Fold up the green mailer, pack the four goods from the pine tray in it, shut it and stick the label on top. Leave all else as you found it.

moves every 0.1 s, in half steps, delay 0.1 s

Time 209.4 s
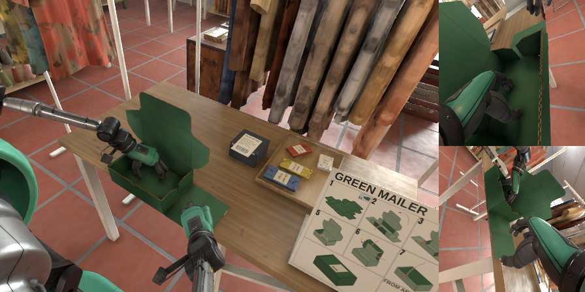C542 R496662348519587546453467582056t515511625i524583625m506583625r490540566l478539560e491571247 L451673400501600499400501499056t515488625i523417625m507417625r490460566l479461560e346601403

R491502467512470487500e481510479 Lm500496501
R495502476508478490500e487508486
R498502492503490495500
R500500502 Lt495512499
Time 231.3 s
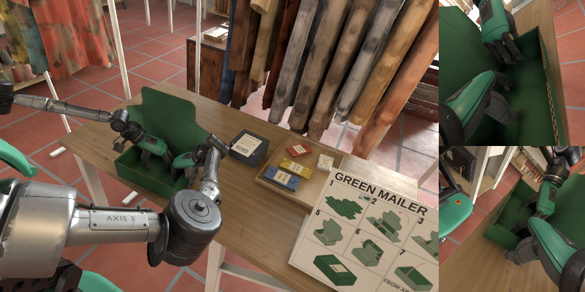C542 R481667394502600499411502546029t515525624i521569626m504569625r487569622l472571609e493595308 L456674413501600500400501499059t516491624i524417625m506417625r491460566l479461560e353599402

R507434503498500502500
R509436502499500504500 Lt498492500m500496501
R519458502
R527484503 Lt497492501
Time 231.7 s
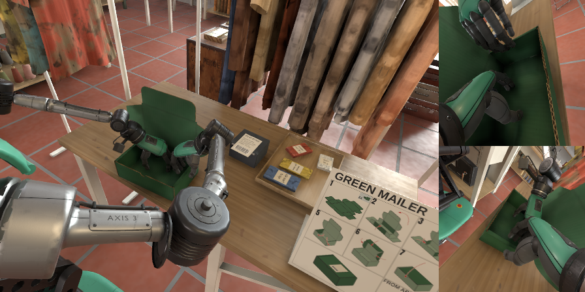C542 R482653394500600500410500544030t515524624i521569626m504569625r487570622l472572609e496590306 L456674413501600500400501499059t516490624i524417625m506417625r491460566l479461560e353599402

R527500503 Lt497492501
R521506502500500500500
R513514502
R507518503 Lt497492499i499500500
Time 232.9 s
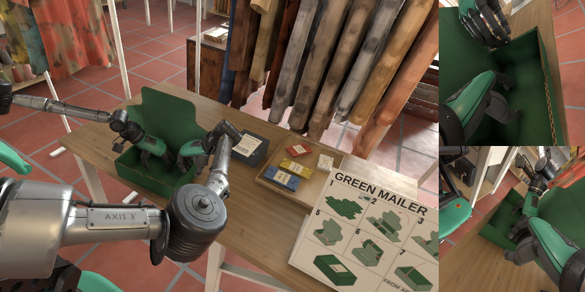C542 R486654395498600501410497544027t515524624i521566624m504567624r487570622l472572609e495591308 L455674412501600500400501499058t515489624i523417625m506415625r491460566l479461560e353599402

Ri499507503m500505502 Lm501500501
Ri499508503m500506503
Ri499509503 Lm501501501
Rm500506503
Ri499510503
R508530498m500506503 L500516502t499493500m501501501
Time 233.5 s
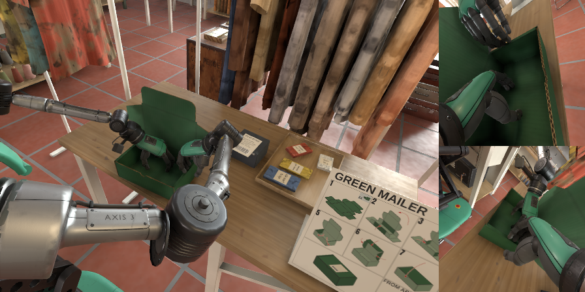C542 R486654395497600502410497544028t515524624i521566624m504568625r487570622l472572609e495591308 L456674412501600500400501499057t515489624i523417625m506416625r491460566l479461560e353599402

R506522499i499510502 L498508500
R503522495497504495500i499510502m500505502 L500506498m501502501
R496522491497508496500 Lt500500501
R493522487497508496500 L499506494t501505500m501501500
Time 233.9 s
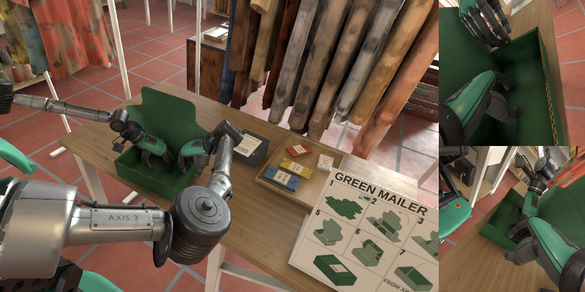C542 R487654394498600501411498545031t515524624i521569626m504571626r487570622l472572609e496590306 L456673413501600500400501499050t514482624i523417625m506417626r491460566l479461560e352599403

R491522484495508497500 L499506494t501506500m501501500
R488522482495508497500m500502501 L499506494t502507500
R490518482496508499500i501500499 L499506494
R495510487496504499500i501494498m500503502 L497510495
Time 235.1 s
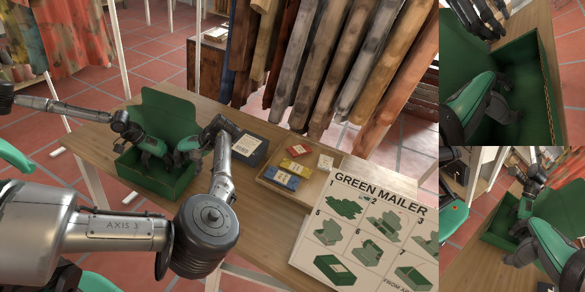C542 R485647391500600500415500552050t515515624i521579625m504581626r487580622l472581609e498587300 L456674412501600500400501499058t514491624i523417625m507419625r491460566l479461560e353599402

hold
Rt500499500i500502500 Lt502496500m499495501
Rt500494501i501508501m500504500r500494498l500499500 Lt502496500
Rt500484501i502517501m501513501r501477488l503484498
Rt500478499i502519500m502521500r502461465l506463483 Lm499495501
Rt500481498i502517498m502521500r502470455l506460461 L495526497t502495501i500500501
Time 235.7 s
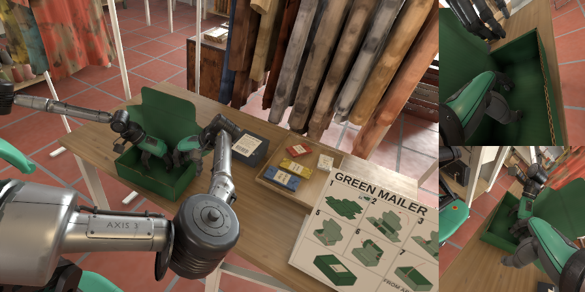C542 R485647391500600500415500552058t515510625i521585626m504582626r487576620l472580609e498587300 L456674412501600500400501500058t514491624i524417625m506418625r491460566l479461560e353599402

Rm501514499r502486460l503478456
Rt500495499r501498480l500495470
Rl500500491 Lt503494500m501497501
Rr500500498l501500498
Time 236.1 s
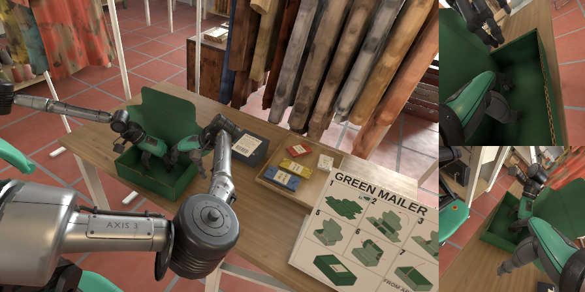C542 R485647391500600500415500552096t515488623i524605624m506606626r490540568l478538563e498587300 L456673412501600500400501500059t514491625i524418626m505416625r491460566l479461560e353599402

Rl501500498 Lm501498501
Rl501500498 L495526497t503493500
R503500504l500500499e505502497 Lm501499501e496512503
Rl500501499e507508496 Le493518506
Re507514496 L495524497e491524506
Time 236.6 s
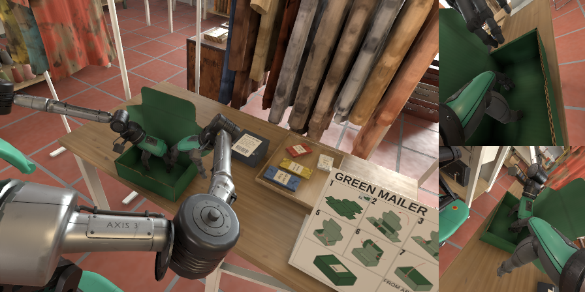C542 R485646391500600500415500552096t515488623i524605624m506606625r490540566l479538560e499587300 L456673412501600500400501500059t515491625i524417626m506415626r491460566l479461560e353599403

Re507516494 Li500500499m501500500e491524506
Re507520496 Lt502492500e492526510
R502498502e509522496 Le490530510
Re509524496 Lt502492499m501501501e488534513
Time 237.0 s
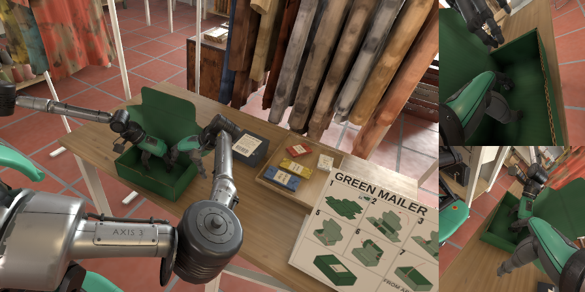C542 R485647391500600500415500552096t515488623i524605624m506606625r490540566l479539560e500591299 L456674412501600500400501500059t515491625i524417625m506415625r491460566l479461560e351603406

Re509526496 L495522495500500500500t502491499e488534513
R503500504e510526498 Lm500502501e489536515
Re510528498 Le491536514
Re510530498 Lm500503501e493538514
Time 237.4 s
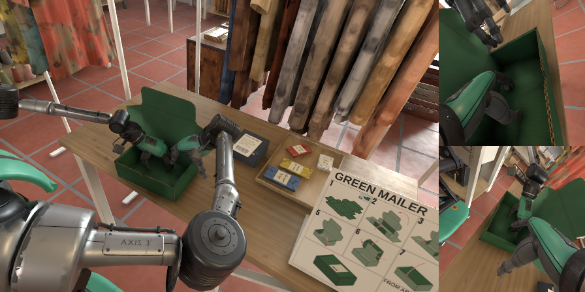C542 R485646391500600500415500552096t515488623i524605624m506606625r490540566l479539560e502596299 L456674412501600501400501499059t515490624i524417625m506415625r491460566l479461560e349608409

Re510528498 Lt503491500e493536514
Re510528500 Lm501504501e495536515
Re511530502 Lt503490500e495538515
Re511532502 Lm501505501e495540515
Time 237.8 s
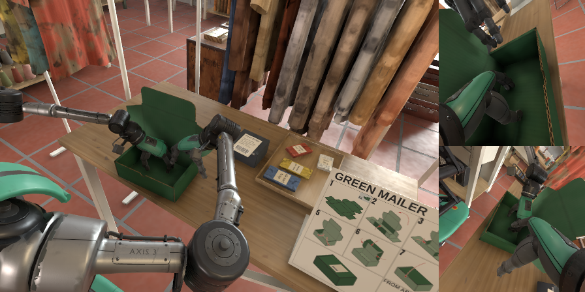C542 R485646391500600500415500552096t515488623i524605624m506606625r490540566l479539560e505603298 L456674412501600501400501500059t515490624i524417625m506415625r491460566l479461560e348615413

Re511534502 Lt503490501e497540515
R501500504e511534504 L497524496m501506501e497540515
Re509532504 Lt503489500e497540517
Re511534504 Lt503489500m501505500e497540517
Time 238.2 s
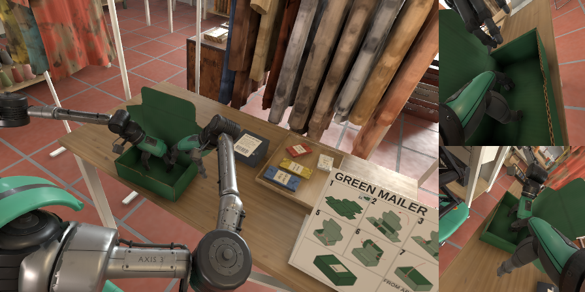C542 R485646391500600500415500552096t515488623i524605624m506606625r490540566l479539560e507610299 L456673412501600501400501500059t515490625i524417625m506416626r491460566l479461560e347622417

R502502502e509532504 Le497538515
Re507526505 L495526497m500505500e498532511
Re505518503 Lt503489500m500505500e497528507
R502502502e505514503 Le497524505
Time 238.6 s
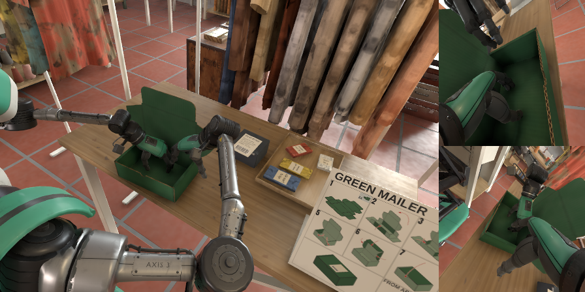C542 R485647391500600500415500552096t515488623i524605624m506606625r490540566l479539560e509616300 L456673412501600501400501500058t515490625i524417625m507417626r491460566l479461560e347628421

Re502512502 L497528496
R503504504 Lt504489499
hold
hold
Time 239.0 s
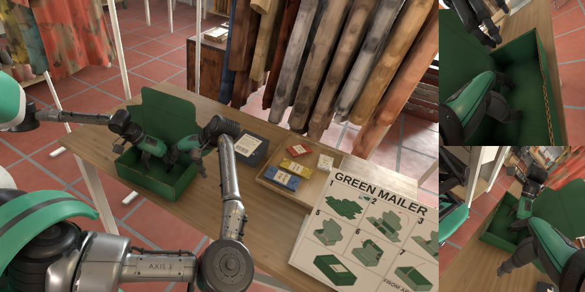C542 R485646391500600500415500552096t515488623i524605624m506606625r490540566l479539560e509619301 L456673412501600501400501500057t514490625i524417625m507418625r491460566l479461560e348630422

hold
Lm500504500
Lt504490500
R506502499499504504500t500504501i500497501m500496500 Lm500503500
R518496486495516517500t500509502i500491501m500491500
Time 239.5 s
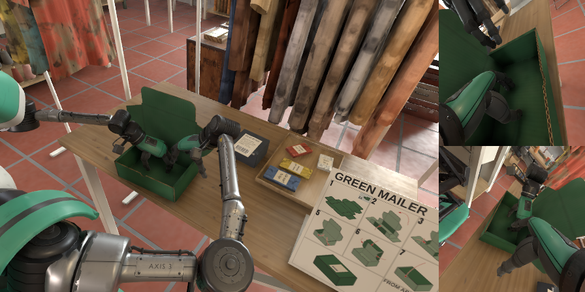C542 R485646391499600500415500552096t515488623i524605624m506606625r490540566l479539560e509619301 L456674411501600501400501500055t515488624i524417625m506419625r491460566l479461560e348630422

R528492476490526529500t500511501i500488501m500488500 Lt505491500m500502500
R533492471488530533500t500513500i500489500m500488500 Lt505492500
R534490475488530533500t500510500i500491500m500490500
R537490480488530531500i500497500m500496500r500501499 Lm500501500
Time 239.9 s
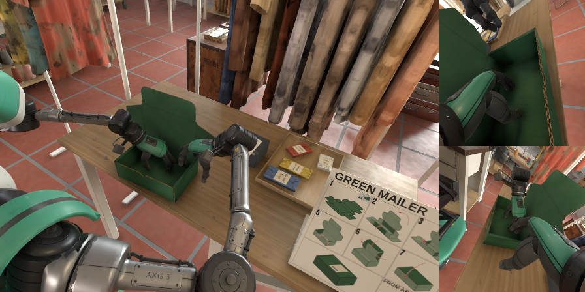C542 R489645386482598495425489566078t515500625i524593626m506594625r490540566l479539560e509618294 L456674411500600500400500500055t515488624i524417625m506419625r491460566l479461560e348630422

R538492486488530531500t500501500i500501500r500501500
R540494496488530533500t500502500i500501500m500499500 Lt505493500i499500501
R542496506488530533500t501513499i500494500m500493499r500500498l500500499
R544496513488530531500t501524498i499488500m500488499r500500497l500500497 Lm500500501
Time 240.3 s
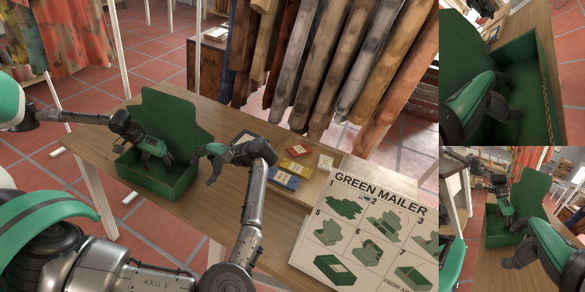C542 R497642383454589494449479584067t515507625i524590626m506589625r490541566l479539559e509617289 L456674411500600500400500500055t514488624i524417625m506419625r491460566l479461560e348630422

R544496515488530531500t500497500i500500499m500501500r500500501l500500501 Lt505494500m500499500
R542498518488530533500i500504500m500505501r500500502l500500501 Lm500498500
R539500523488530533500
R534502528488530531500i500501500 Lt506495500
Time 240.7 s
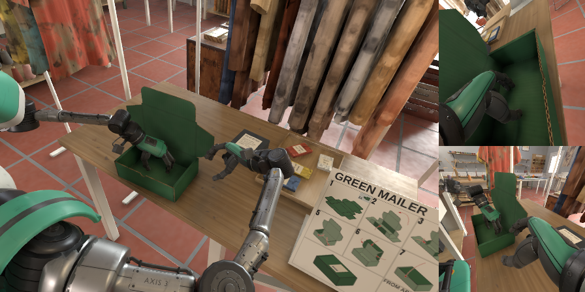C542 R505640387433574499475478594063t515509625i524587626m506587625r490540566l478539559e509619290 L456673411501600500400501500055t514488624i524417626m506418625r491460566l479461560e348630422

R533504532488530531500
R529504533488530531500
R527504533488532531500 Lt506496501
R528506535490532531500 Li500499500
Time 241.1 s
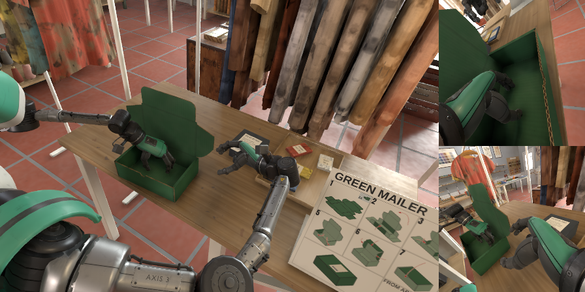C542 R510639393420559508498484599066t515506625i524587625m506587626r490540566l478539559e509621293 L456673411501600500400501500055t514488624i524418626m506417625r491460566l479461560e348630422

R528506535490530531500
R525506534492530530500
R523506534494530530500e501496496 Lt506497500
R519504533500528531500e503492493
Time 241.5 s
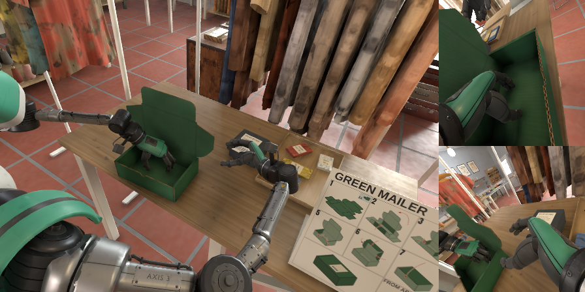C542 R516639402411538526526495596066t515506625i524587625m506587626r490540566l478539559e508623295 L456673411500600500400500500055t515488625i524418626m506417625r491460566l479461560e348630422

R517504533506526527500e498500492
R513506534510526527500e497512495 Lt507497500
R509506535513526526500
R505506534513524524500 Lt507498500
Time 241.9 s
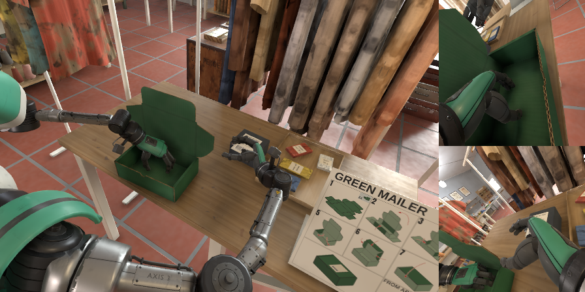C542 R519639409412517545545499589066t515506625i524587625m506587626r490540566l478539559e509623294 L456673411501600500400501500056t515488624i524418625m506417625r491460566l479461560e348630422

R499506533510522520500 Li500498499
R484504532508518517500
R470504531506512511500 Li499498500
R453502532503506505500
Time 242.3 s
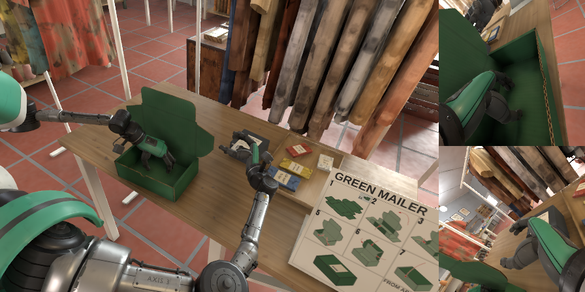C542 R517638417418501558558500582066t515506625i524587625m506587626r490540566l478539559e507628293 L456674411500600500400500500057t515489624i524416625m507417625r491460566l479461560e348630422

R450502527 Lt507498501i500501501
R470502514 Lm499499501
hold
Li500501500
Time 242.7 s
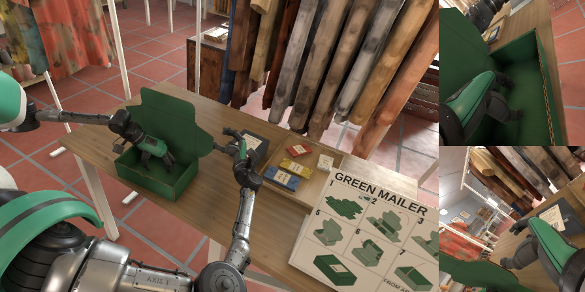C542 R508638421419500559559500581066t515506625i524587625m506587626r490540566l478539559e507630293 L456673411501600500400501500057t515488624i524416625m506417625r491460566l479461560e348630422

hold
R500502498500498500500 Lt507499501i500501500
R489500484500492500500 Lm500499501
R478500472500488500500
R471500469500486500500
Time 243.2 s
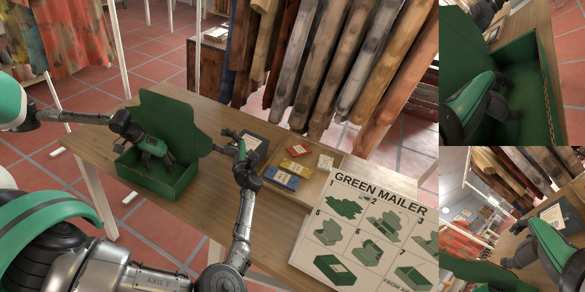C542 R507638418417500556556500583065t515507625i524587625m506587626r490540566l478539559e507629292 L456673411500600500400500500057t515489625i524417625m506418625r491460566l479461560e348630422

R469500470500484500500 Lt506499500m500498501
R466498474500484500500
R463500479500488500500
R458502486498492502500t501495500
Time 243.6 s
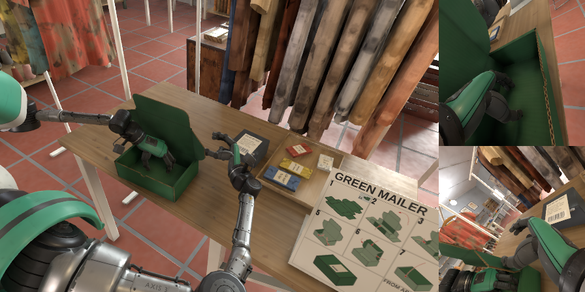C542 R500638411412500547547500588062t514510625i524587625m506587626r490540566l478539559e507627288 L456673411501600501400501500057t515489624i524417625m506418625r491460566l479461560e348630422

R456500495498494502500t501493500
R454500505500496500500t502492499 Lm501497500l500501500
R454502516t502492499
R459502527t501493499 Li499501500
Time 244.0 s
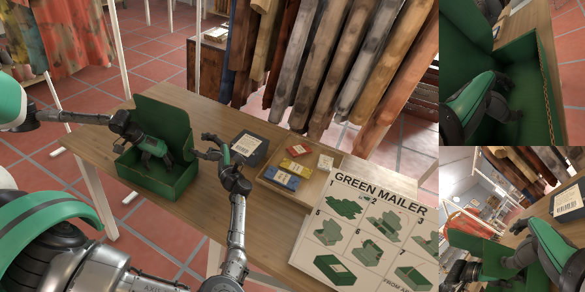C542 R492638410410500544544500590064t515508624i524587625m506587626r490540566l478539559e507626286 L456673411501600501400501500057t515489624i524417625m506418625r491460566l479461560e348630422

R467502529 Lm500497501
R481502518t499499500
Lm500498501
Rt499502501 Ll500499500
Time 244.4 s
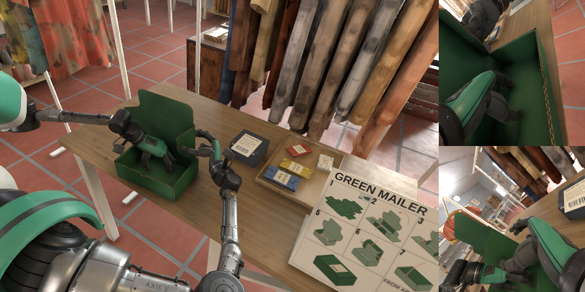C542 R485638414410500544544500590070t516502623i524587625m506587626r490540566l478539559e507628288 L456673411501600500400501500057t515489624i524417625m507417625r491460566l479461560e348630422

Rt499502501
R498502502i500496500m500496500
R494500499i500495500m500495500
R487500497i500495500m500495500
R485500497i500495500m500495500 Li500501500m500499501
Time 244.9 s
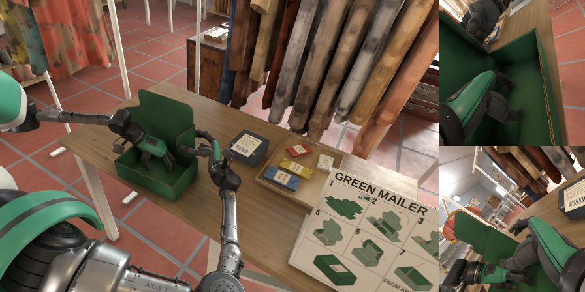C542 R484638414410500544544500590065t515504624i524584625m506584626r490540566l478539559e507628288 L456673411501600500400501500057t515489624i523417625m507417625r491460566l479461560e348630422

R487500497i500495500m500495500
R487500497i500495500m500494500
R489500498i500495500m500494500 Lm499499501
R494502501i500495500m500494500 Lt506499501
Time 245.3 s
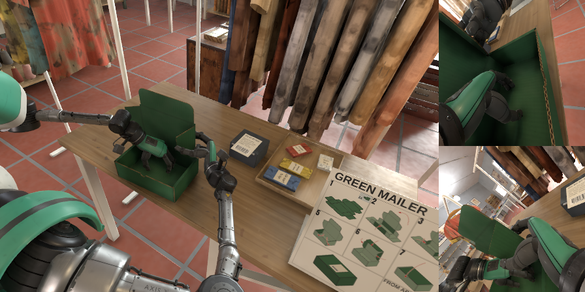C542 R481638412410500544544500590059t515504624i523578625m506578626r490540566l478539559e506628286 L456673411501600500400501500057t515489624i523417625m507417625r491460566l479461560e348630422

R495502505i500495500m500494500
R495500507i500495500m500494500 Lt506499500
R496500509i500495500m500499499 Lt506499500
R498500511t501502500i500499500m500498499 Li501500500m500498500
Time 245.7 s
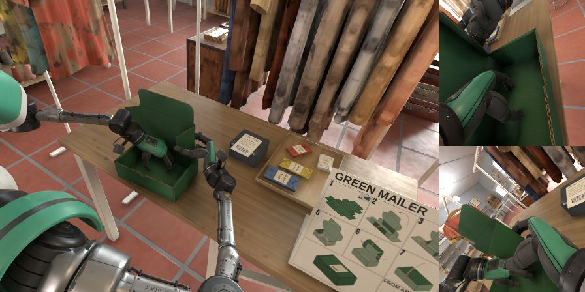C542 R481638412410500544544500590054t515503624i523572625m506572626r490540566l478539559e506628286 L457673411501600501400501500057t515489625i523418625m506417625r491460566l479461560e348630422

Rt501515500i500495499m500493498r500500499l501500499
R498500509t501526498i499490497m500488496r500500497l501500497
R498500511t501531497i498486496m500486495
R498502511t501520497m499488495r500500497l501500497
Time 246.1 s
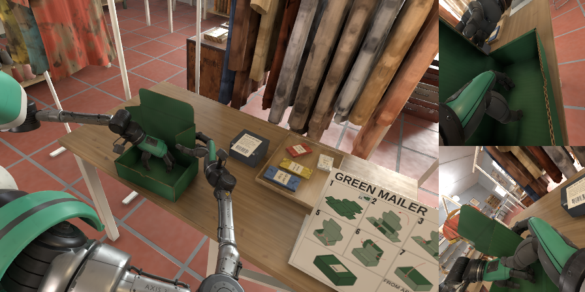C542 R481638413410500544544500590045t515509625i524569625m506569625r490540565l479539559e507628287 L456674411501600500400501500057t515489624i524418625m506417625r491460566l479461560e348630422

R498502509t501518496i498483496m499482495r500500497l500500498
R500502508t500514496i499484497m499483496r500500497l500500498
R502502508t500513496i499486497m500484496r500501497l500500498
R501502506t501513496i499490498m500487497l500501498
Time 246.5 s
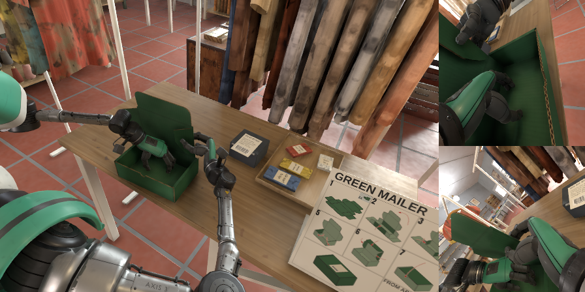C542 R481637415410500544544500590004t515533622i522551622m505553622r491540560l479539555e507629289 L456674411501600500400501500057t515489624i524417625m506416625r491460566l479461560e348630422

R501502506t501516495i499491498m499487496l500501498 Lm499500501
Rt501519493i498490497m498487495r499501499
Rt501522492i498489497m497486495r499501499l500501499
Rt501521493i498491498l500501499
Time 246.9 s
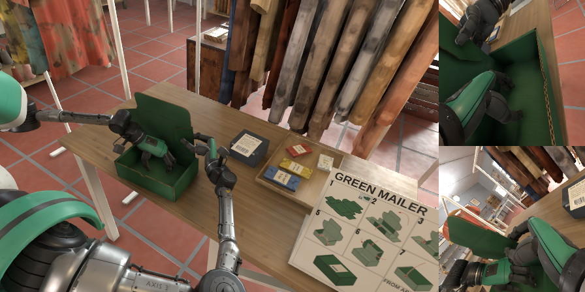C542 R481638416410500544544500590003t515531623i523547623m507549624r490541557l479540552e507629290 L457674411501600500400501500057t515490624i524418625m506417625r491460566l479461560e348630422

Rt501520493i497493497m501489495r500501499
Rt501517495i497496498m501491496l500501499 Lt506498501i500499500m500499501
Rt500511497i499498499m502494497r500501499
Rt500506499i500499500m501496499
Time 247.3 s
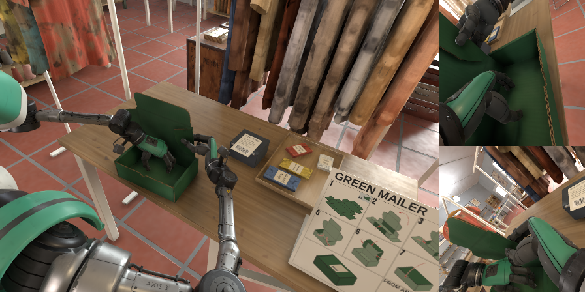C542 R482637416410500544544500590002t514530623i523546624m504548625r490542556l478542551e507629290 L457674411501600500400501500057t515490624i524418625m506417625r491460566l479461560e348630422

R496502501t500502500m498499500l500499500
R498502498t499500500i499500500m497500500r500499501
R498502498t500499499i500501499m498501499
R500502498t500498499i501505501m499501499
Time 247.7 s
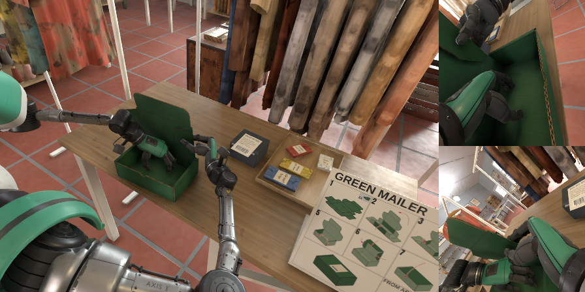C542 R482637415410500544544500590005t514528624i523547625m504550626r490542556l478541551e507629289 L456673411500600500400500500057t515489625i524417625m506417625r491460566l479461560e348630422

R502502498t500498499i500502499m499502499
R505502495t500495500i500510500m499510499r500499502l501500501 Lm500500501
R511502492t501490501i500518500m500516499r500499504l501499505 Lt505499500
R516500491t502485501i500523499m501522498 L495526497498494500500
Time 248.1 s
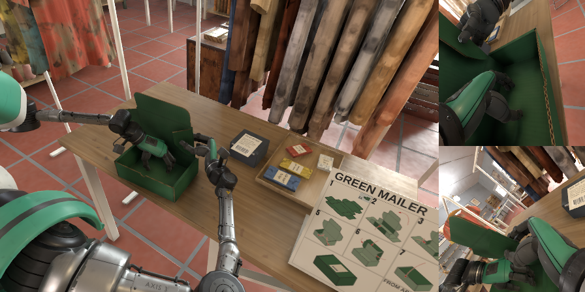C542 R482637414410500544544500590016t514524623i524553625m502556626r490541557l478541551e507628288 L456673411501600500400501500057t515489625i524417625m506416625r491460566l479461560e348630422

R520500488t502487501i499524498m503518499r500500506l500499503 L499520496498484500500
R526502487t501491500i500509500m503507500l500500502 L500516500496478503500
R529502484t500498500i500500501m502499501r500500504 L489514517
R535500481t500504500i500495502l500500502 L477514537498498502500
